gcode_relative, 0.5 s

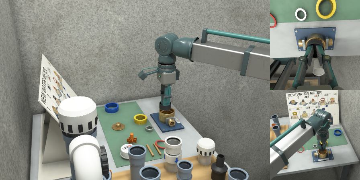R 543 -550 90, 0 0 -100, 1 -100 0, 15. Camera 924 369 594, -25 -87 -42, -96 28 -1

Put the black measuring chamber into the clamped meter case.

G91 G1 X-8.2 Y-1.3 Z-5.8
